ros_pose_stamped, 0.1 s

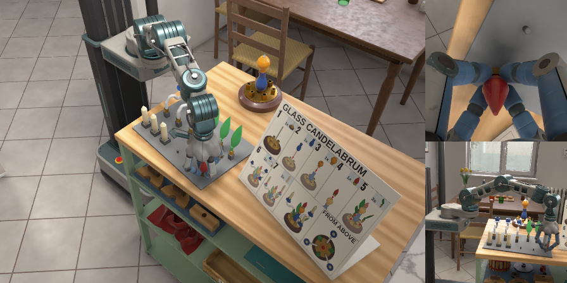R 681 -298 38, 0 0 -100, 35 94 0, 19, tips 0 -20 155, 19 0 155, 0 18 154, -19 0 155. Base. Camera 1267 -898 1042, -47 51 -72, 74 67 0
pose: {position: {x: 0.6811, y: -0.2975, z: 0.0379}, orientation: {x: -0.178, y: -0.984, z: 0.001, w: 0.001}}
gripper: {position: 0.0186}
thumb: {thumb_x: 0.0000, thumb_y: -0.0197, thumb_z: 0.1546}
index: {index_x: 0.0188, index_y: 0.0000, index_z: 0.1550}
middle: {middle_x: 0.0000, middle_y: 0.0178, middle_z: 0.1544}
ring: {ring_x: -0.0186, ring_y: 0.0000, ring_z: 0.1550}
base: {forward: 0.0000, left: 0.0000, turn_left: 0.000}

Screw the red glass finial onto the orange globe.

pose: {position: {x: 0.6760, y: -0.2869, z: 0.0644}, orientation: {x: -0.157, y: -0.988, z: 0.001, w: 0.001}}
gripper: {position: 0.0039}
thumb: {thumb_x: 0.0000, thumb_y: 0.0046, thumb_z: 0.1399}
index: {index_x: -0.0209, index_y: 0.0000, index_z: 0.1253}
middle: {middle_x: 0.0000, middle_y: -0.0197, middle_z: 0.1260}
ring: {ring_x: 0.0211, ring_y: 0.0000, ring_z: 0.1252}
